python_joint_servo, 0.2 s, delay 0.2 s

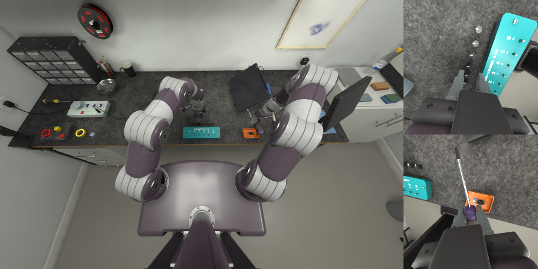R joints 27 41 25 85 20 36 -65, 441 -332 134, 1 22 -97, 35 -91 -21, 27. L joints -20 50 34 61 2 36 -68, 500 20 86, -1 -2 -100, -100 -6 1, 32. Torso joints 751. Base. Head 0 64. Camera 6 -2 856, 43 0 -90, 0 -100 0
right.servo_j([0.471, 0.723, 0.434, 1.491, 0.357, 0.620, -1.132])
right.gripper.move(0.027)
left.servo_j([-0.357, 0.867, 0.592, 1.059, 0.033, 0.623, -1.184])
left.gripper.move(0.032)
torso.move(0.751)
base.move(0.000, 0.000, 0.000)
head.move(0.000, 1.119)

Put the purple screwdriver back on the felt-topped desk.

right.servo_j([0.577, 0.861, 0.380, 1.293, 0.066, 0.629, -1.581])
right.gripper.move(0.000)
left.servo_j([-0.366, 0.979, 0.581, 0.989, 0.004, 0.591, -1.182])
